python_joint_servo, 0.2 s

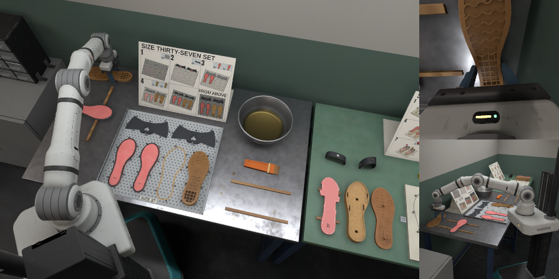R joints 26 72 46 -1 62 -79, 719 -327 866, -1 -1 -100, 80 -60 0, 56. Torso joints 570. Base. Camera -427 -276 2105, 43 -22 -88, -45 -89 0
arm.servo_j([0.458, 1.253, 0.806, -0.010, 1.086, -1.376])
arm.gripper.move(0.056)
torso.move(0.570)
base.move(0.000, 0.000, 0.000)

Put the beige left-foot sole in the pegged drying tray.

arm.servo_j([0.459, 1.252, 0.807, -0.009, 1.086, -1.377])
arm.gripper.move(0.045)
